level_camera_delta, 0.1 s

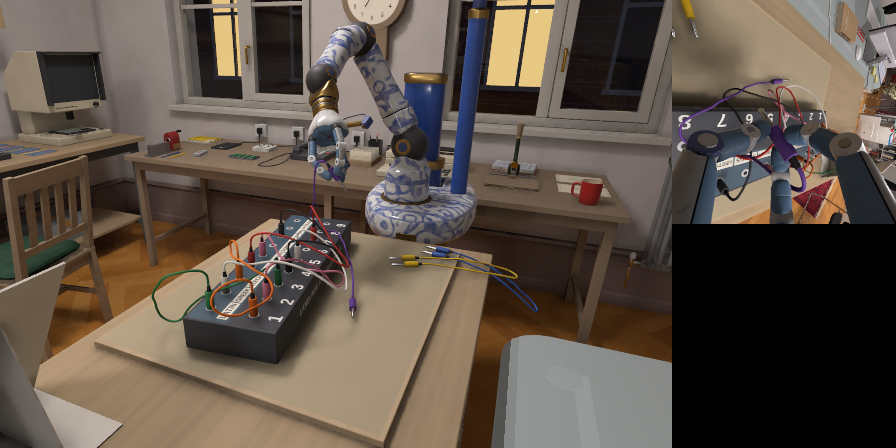R -2 244 932, 13 71 -69, -57 -52 -64, 15, tips 0 -23 148, 11 3 144, -12 3 146. Base. Camera 478, 0 36 93, 100 -1 0

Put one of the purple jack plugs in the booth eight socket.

R484500531487467523485t500504498i483494490m517496491 B500500500
